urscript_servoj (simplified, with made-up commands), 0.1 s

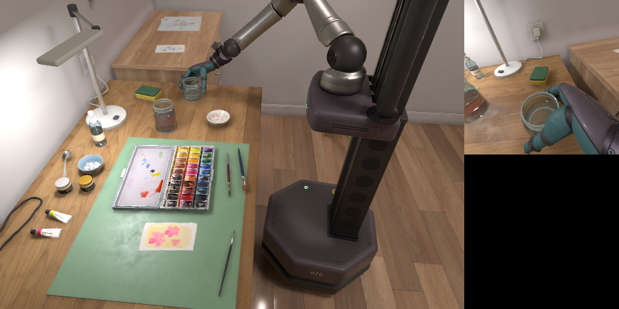R joints 59 72 41 84 45 22 -62, 631 -134 799, 14 69 -71, 98 -20 0, 96, tips 15 -9 124, 21 106 124, 4 103 125, -12 103 122, -28 103 103. Torso joints 651. Camera 193 1022 1518, 17 -73 -67, -97 -22 0
servoj([1.0309, 1.2577, 0.7224, 1.4748, 0.7774, 0.3878, -1.0749])
rq_move(0)
set_thumb([0.015, -0.009, 0.124])
set_index([0.021, 0.106, 0.124])
set_middle([0.004, 0.103, 0.125])
set_ring([-0.012, 0.103, 0.122])
set_little([-0.028, 0.103, 0.103])
set_torso([0.651])

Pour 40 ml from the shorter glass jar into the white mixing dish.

servoj([1.0311, 1.2568, 0.7222, 1.4752, 0.7775, 0.3879, -1.0745])
rq_move(10)
set_thumb([0.015, -0.004, 0.124])
set_middle([0.004, 0.099, 0.125])
set_ring([-0.012, 0.099, 0.122])
set_little([-0.028, 0.099, 0.105])
